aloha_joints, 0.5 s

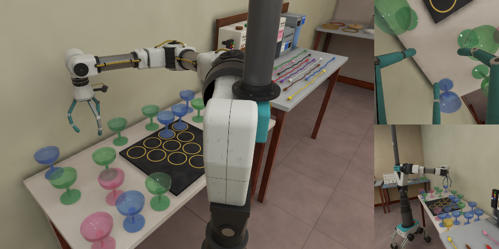R joints 77 54 -76 99 81 -93 -47, 605 -332 170, 0 0 -100, 0 100 0, 98, tips 0 -56 199, 48 28 200, -48 27 200. Torso joints 344. Base. Camera 20 450 771, 18 -82 -55, -98 -22 0
[1.344, 0.948, -1.329, 1.720, 1.416, -1.621, -0.826, 0.56, 0.000, -0.056, 0.199, 0.048, 0.028, 0.200, -0.048, 0.027, 0.200, 0.344, 0.000, 0.000, 0.000]

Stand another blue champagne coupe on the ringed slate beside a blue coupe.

[1.419, 0.594, -1.380, 1.325, 1.386, -1.610, -0.863, 0.57, 0.000, -0.056, 0.199, 0.048, 0.028, 0.200, -0.048, 0.027, 0.200, 0.345, 0.000, 0.000, 0.000]
